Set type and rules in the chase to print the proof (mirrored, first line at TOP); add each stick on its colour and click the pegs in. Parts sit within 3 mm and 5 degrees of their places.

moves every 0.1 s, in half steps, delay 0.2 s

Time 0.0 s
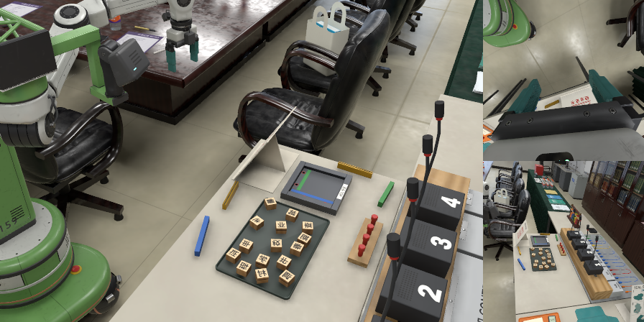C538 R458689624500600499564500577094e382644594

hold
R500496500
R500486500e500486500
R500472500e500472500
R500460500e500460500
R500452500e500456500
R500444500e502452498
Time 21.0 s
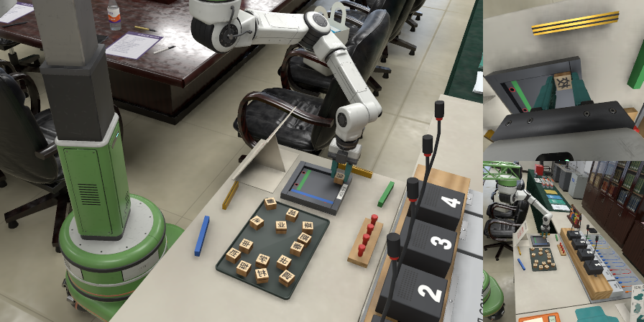C538 R591756560500600500590500457033e566652625

hold
R500496500
R500474500
R494450496502496500500
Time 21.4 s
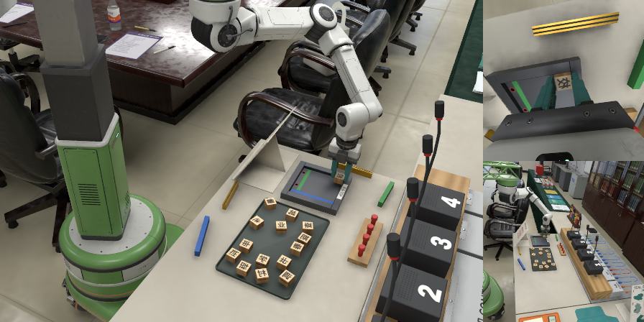C538 R591756560500600500590500457033e567650624

R474438468502482500500
R450442434500466500500e520470467
R430462409500454500500e530488446
R423484399500448500500e533514430
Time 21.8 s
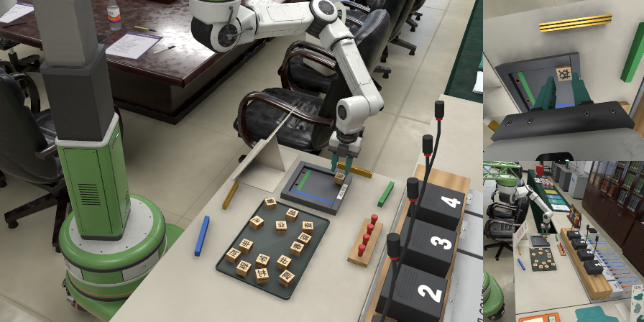C538 R587746556500600500594500465033e569643622

R419498396500446500500e534528414
R421500396500446500500
R419500394500444500500
R419500394500444500500e519542397
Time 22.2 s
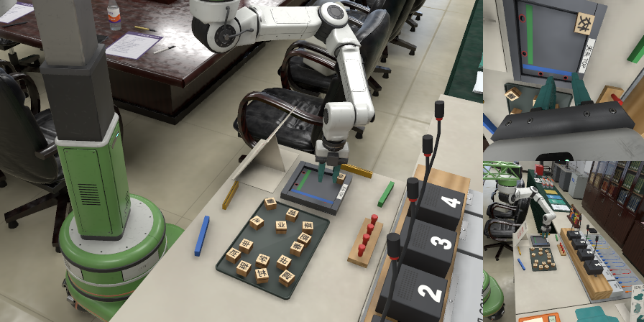C538 R571743534500600500600500502033e576647605

R419500394500444500500e511544391
R421500394500444500500e504544386
R421500394500444500500e496544383
R419500394498446500500e486542383
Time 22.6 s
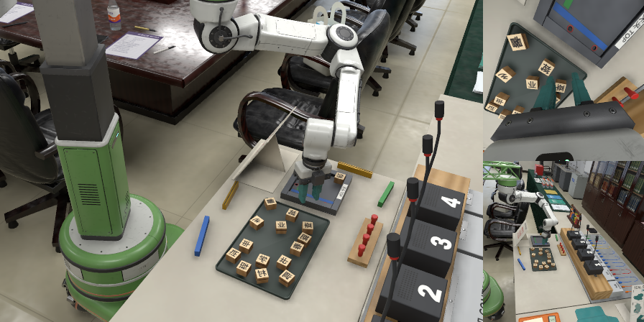C538 R554743512500600501591500542033e579657582

R419498394498446500500e476540382
R421500394498444500500e468538384
R423504399500446500500e460538387
R428510407500452500500e455532397
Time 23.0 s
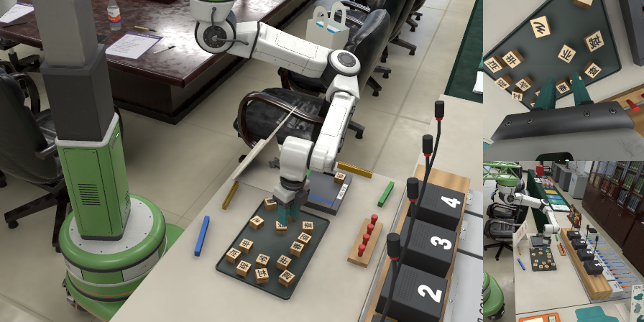C538 R537743489500600500567500574033e574665557

R450522433498466500500
R472530462498480500500
R489526485
R498516496
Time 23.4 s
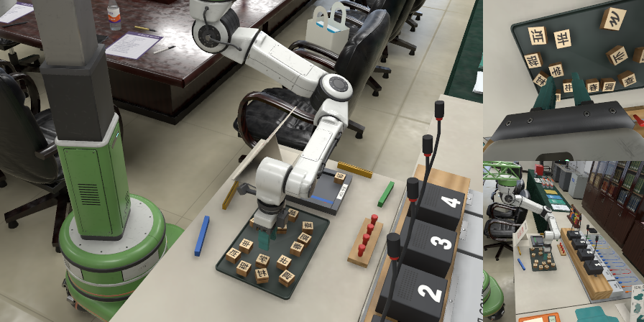C538 R525746472500600501542500591033e566672541

R502508500
R500506502
R500504502
hold
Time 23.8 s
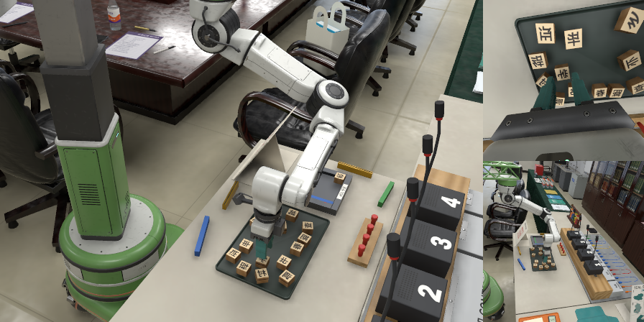C538 R524749471500600500541500591033e566673540

hold
R500500500500498500500
hold
hold
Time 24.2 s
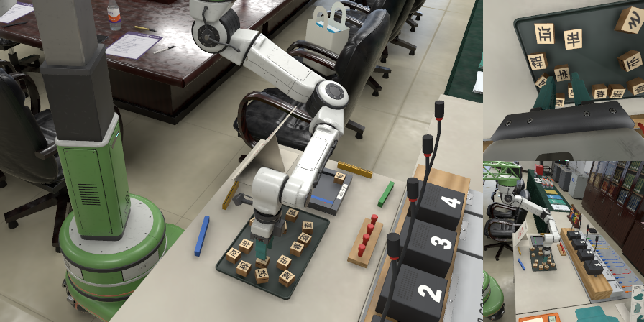C538 R524750471500600500541500591033e566673540

R496506498
R494514498
R496522498
R500524500
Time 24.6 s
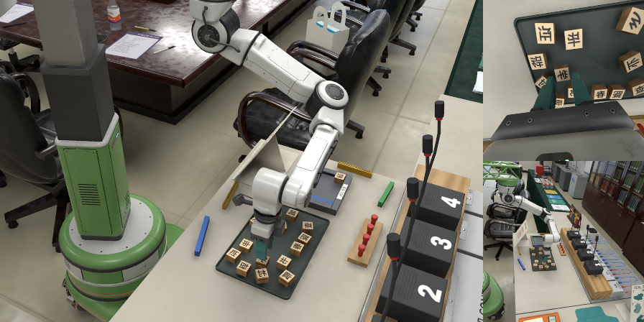C538 R523751471499600500540500592033e565675540

R500526500
R500524500e496506498
R498518500
R500510500
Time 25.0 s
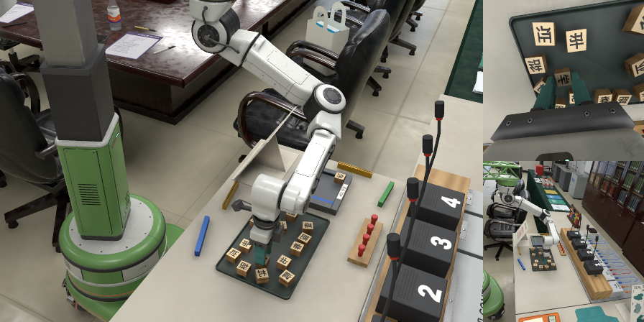C538 R523756471499600500540500592033e564677540

R500506500
hold
hold
R500498500500500500490
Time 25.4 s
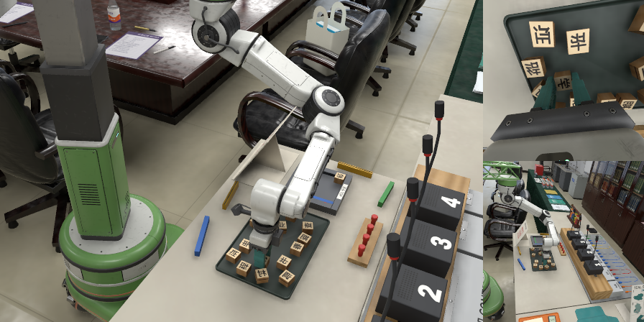C538 R523759471499600500540500592033e563678540

hold
hold
hold
hold
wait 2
